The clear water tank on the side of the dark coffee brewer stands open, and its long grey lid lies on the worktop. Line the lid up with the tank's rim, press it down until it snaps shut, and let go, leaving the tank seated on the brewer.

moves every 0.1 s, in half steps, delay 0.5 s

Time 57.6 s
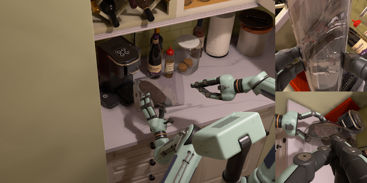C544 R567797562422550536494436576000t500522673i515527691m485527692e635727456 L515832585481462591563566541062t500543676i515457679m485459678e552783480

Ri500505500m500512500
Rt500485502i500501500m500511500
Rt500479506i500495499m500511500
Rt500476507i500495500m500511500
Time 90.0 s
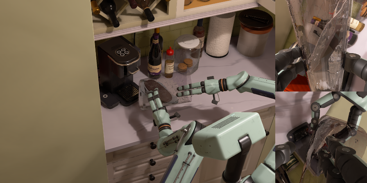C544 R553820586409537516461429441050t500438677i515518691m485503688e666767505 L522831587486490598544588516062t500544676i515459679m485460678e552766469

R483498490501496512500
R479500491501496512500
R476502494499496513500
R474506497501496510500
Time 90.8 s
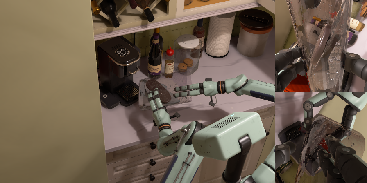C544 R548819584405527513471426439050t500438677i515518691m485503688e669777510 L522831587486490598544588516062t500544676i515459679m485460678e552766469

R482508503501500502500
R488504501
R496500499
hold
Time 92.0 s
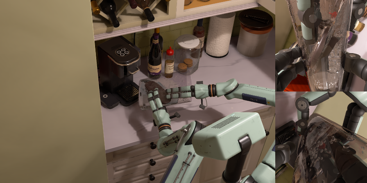C544 R539823585403522511476425439050t500438677i515518691m485503688e667784517 L522831587486490598544588516062t500544676i515459679m485460678e552766469

R502502499503500495500
R502502499503500495500
R502502499503500497500
R502504501503500497500
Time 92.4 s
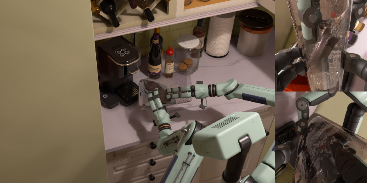C544 R539823585403523511475425438050t500438677i515518691m485503688e667783517 L522831587486490598544588516062t500544676i515459679m485460678e552766469

R502504501503500495500
R502502499503500495500
R502502499503500497500
R504502499503500497500
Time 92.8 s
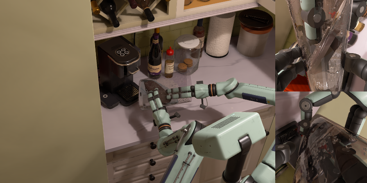C544 R539824585404525512473427437050t500438677i515518691m485503688e666782516 L522831587486490598544588516062t500544676i515459679m485460678e552766469

R506502500503500495500
R508498500505498495500
R512494499505496495500
R516492500504496493500
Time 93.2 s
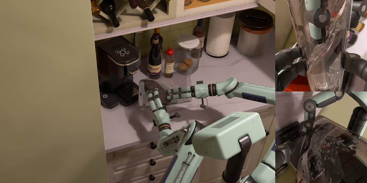C544 R540825586405528512471429435050t500438677i515518691m485503688e666781516 L522831587486490598544588516062t500544676i515459679m485460678e552766469

R519490501504494493500
R519488501502494493500
R521486502501496496500
R523484500501496496500
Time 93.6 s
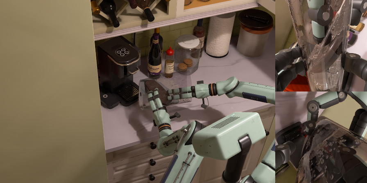C544 R541825586405530513470432433051t500438677i515519691m485504688e665779515 L522831587486490598544588516062t500544676i515459679m485460678e552766469

R523484500503496495500
R521486500503496495500
R520486499501498496500
R522486496
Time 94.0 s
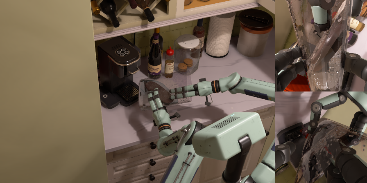C544 R545823587407535510469435431051t500438677i515519691m485504688e664774513 L522831587486490598544588516062t500544676i515459679m485460678e552766469

R521488494500502500500
R521488494502502499500
R521488494502502499500
R521488494
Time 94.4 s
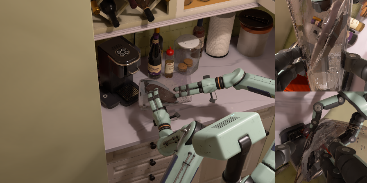C544 R550821587408538508468437429050t500438677i515518691m485504688e664771511 L522831587486490598544588516062t500544676i515459679m485460678e552766469

R519488495500502500500
R520490497
R515490496
R510494497
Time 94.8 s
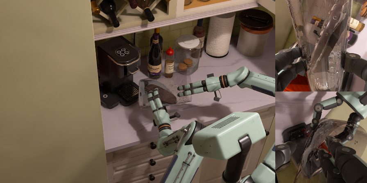C544 R555818586408539509467438429050t500438677i515518691m485504688e666768507 L522831587486490598544588516062t500544676i515459679m485460678e552766469

R503498497502500499500
hold
hold
hold
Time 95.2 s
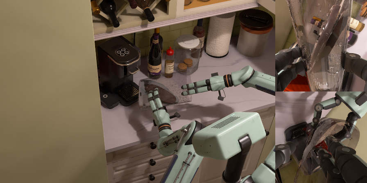C544 R559816586408539510466438429050t500438677i515518691m485504688e667767504 L522831587486490598544588516062t500544676i515459679m485460678e552766469

hold
hold
R499498498
hold
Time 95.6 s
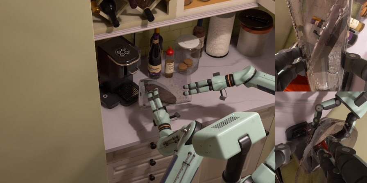C544 R560816585409539511466439429050t500438677i515518691m485504688e667767503 L522831587486490598544588516062t500544676i515459679m485460678e552766469

hold
hold
hold
hold
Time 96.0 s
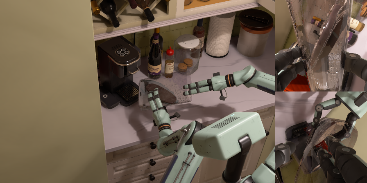C544 R560816585408539511466439429050t500438677i515518691m485504688e667767503 L522831587486490598544588516062t500544676i515459679m485460678e552766469

hold
hold
hold
hold
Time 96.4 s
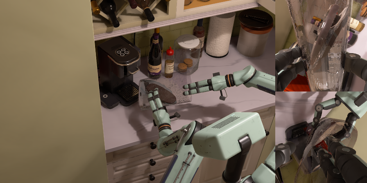C544 R560816585408539511466439429050t500438677i515518691m485504688e667767503 L522831587486490598544588516062t500544676i515459679m485460678e552766469

hold
hold
hold
hold
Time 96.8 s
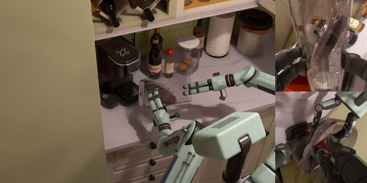C544 R560816585408539511466439429050t500438677i515518691m485504688e667767503 L522831587486490598544588516062t500544676i515459679m485460678e552766469

hold
hold
hold
hold
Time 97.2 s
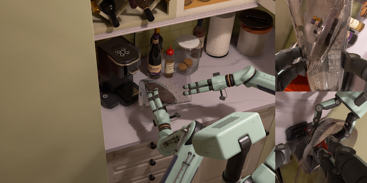C544 R560816585408539511466439429050t500438677i515518691m485504688e667767503 L522831587486490598544588516062t500544676i515459679m485460678e552766469

hold
hold
hold
hold
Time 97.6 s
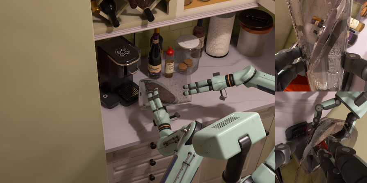C544 R560816585408539511466439429050t500438677i515518691m485504688e667767503 L522831587486490598544588516062t500544676i515459679m485460678e552766469

hold
hold
hold
hold
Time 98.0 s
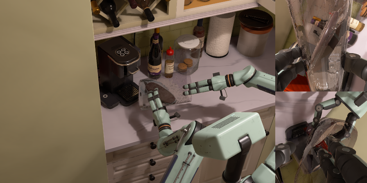C544 R560816585408539511466439429050t500438677i515518691m485504688e667767503 L522831587486490598544588516062t500544676i515459679m485460678e552766469

hold
hold
hold
hold
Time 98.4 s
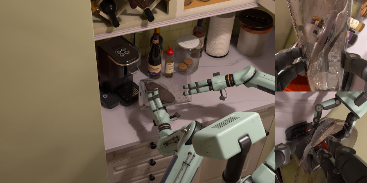C544 R560816585408539511466439429050t500438677i515518691m485504688e667767503 L522831587486490598544588516062t500544676i515459679m485460678e552766469

hold
hold
hold
hold
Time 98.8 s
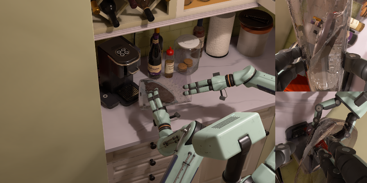C544 R560816585408539511466439429050t500438677i515518691m485504688e667767503 L522831587486490598544588516062t500544676i515459679m485460678e552766469

R493500498497502503500
R489502497496502507500
R482502497494502510500
R480502495491504511500
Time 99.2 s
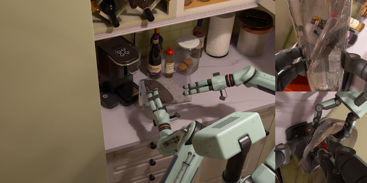C544 R560816585408539511466439429050t500438677i515518691m485504688e667767503 L522831587486490598544588516062t500544676i515459679m485460678e552766469

R475502492491504513500
R473504493491504513500
R474506497491504513500
R474506497491504513500e505526517
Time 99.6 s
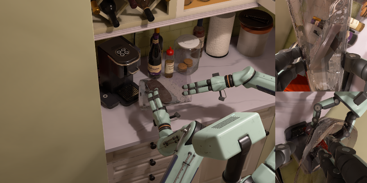C544 R558816585407536511467436431050t500438677i515518691m485504688e668769505 L522831587486490598544588516062t500544676i515459679m485460678e552766469

R470508498494502510500e499522519
R469512502
R472514504
R472512504
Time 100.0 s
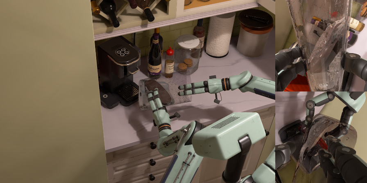C544 R554817584405529511471429436050t500438677i515518691m485504688e670773507 L522831587486490598544588516062t500544676i515459679m485460678e552766469

R472512504501500502500
R472512504
R476512504
R482506501
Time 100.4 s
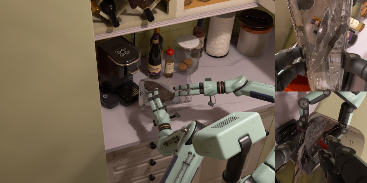C544 R547819585403523511475425439050t500438677i515518691m485504688e669779512 L522831587486490598544588516062t500544676i515459679m485460678e552766469

R490502501
R498500499
hold
hold
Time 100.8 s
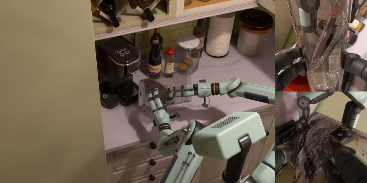C544 R541822586403522511476425439050t500438677i515518691m485504688e666782516 L522831587486490598544588516062t500544676i515459679m485460678e552766469

hold
hold
hold
hold
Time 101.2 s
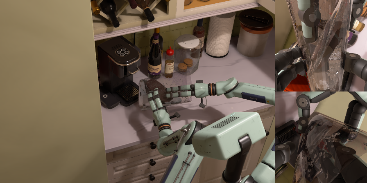C544 R539823586403522511475425439050t500438677i515518691m485504688e666783517 L522831587486490598544588516062t500544676i515459679m485460678e552766469

hold
hold
hold
hold
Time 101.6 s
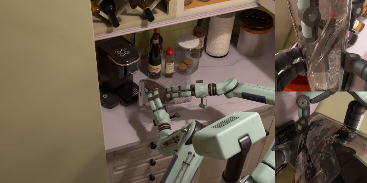C544 R539823586403522511475425439050t500438677i515518691m485504688e666783517 L522831587486490598544588516062t500544676i515459679m485460678e552766469

hold
hold
hold
hold
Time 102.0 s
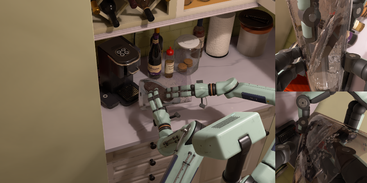C544 R539823586403522511475425439050t500438677i515518691m485504688e666783517 L522831587486490598544588516062t500544676i515459679m485460678e552766469

hold
hold
hold
hold
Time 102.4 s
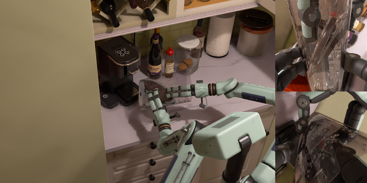C544 R539823586403522511475425439050t500438677i515518691m485504688e666783517 L522831587486490598544588516062t500544676i515459679m485460678e552766469

hold
hold
hold
hold
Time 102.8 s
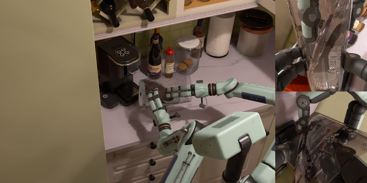C544 R539823586403522511475425439050t500438677i515518691m485504688e666783517 L522831587486490598544588516062t500544676i515459679m485460678e552766469

hold
hold
hold
hold
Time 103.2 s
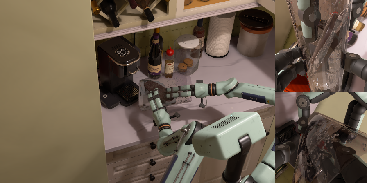C544 R539823586403522511475425439050t500438677i515518691m485504688e666783517 L522831587486490598544588516062t500544676i515459679m485460678e552766469

hold
hold
R502500499502500499500
R502502499503500497500
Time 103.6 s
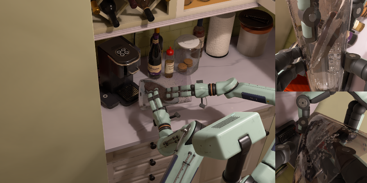C544 R539823586403522511475425439050t500438677i515518691m485504688e666783517 L522831587486490598544588516062t500544676i515459679m485460678e552766469

R502502499
R502500499501500498500
R502500499503500497500
R502502499503500495500
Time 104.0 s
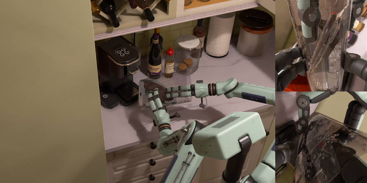C544 R539823586403523511475425439050t500438677i515518691m485504688e666783517 L522831587486490598544588516062t500544676i515459679m485460678e552766469

R504502499503500495500
R508498498
R513498494503500497500
R515496494503502495500
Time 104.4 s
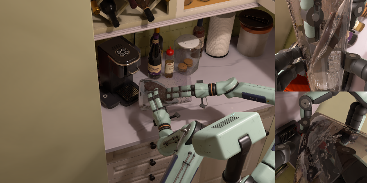C544 R539823587404524512474426438050t500438677i515518691m485504688e666782517 L522831587486490598544588516062t500544676i515459679m485460678e552766469

R515496494503502495500
R515496494503500495500
R515496494503500495500
R513494494
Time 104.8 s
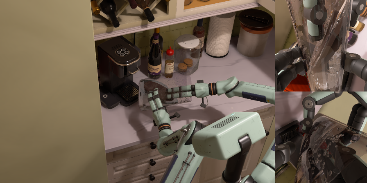C544 R541824587404527512472428436050t500438677i515518691m485504688e666780515 L522831587486490598544588516062t500544676i515459679m485460678e552766469

R506492492497500503500
R496492495494498508500
R485496498493498512500
R475500501493498512500
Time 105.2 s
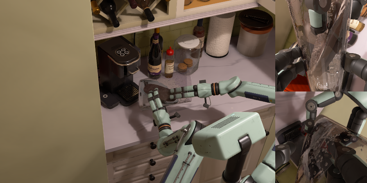C544 R544823586406530514469431435050t500438677i515518691m485504688e666776512 L522831587486490598544588516062t500544676i515459679m485460678e552766469

R474504503494500508500
R476506504499500504500
R484506502502500499500
R496504501505500495500
